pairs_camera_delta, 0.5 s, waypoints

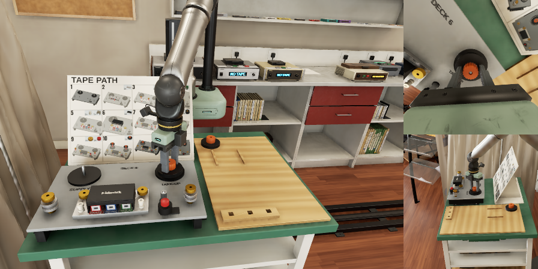R -93 87 770, -5 89 45, 45 -38 81, 40. Base. Camera 509, 5 -89 -45

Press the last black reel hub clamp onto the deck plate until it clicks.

position x=+8 y=-45 z=-11 rotation rx=+0.1 ry=-0.5 rz=+0.5 grip=+7 | base forward=+0 left=+0 turn_left=+0.0
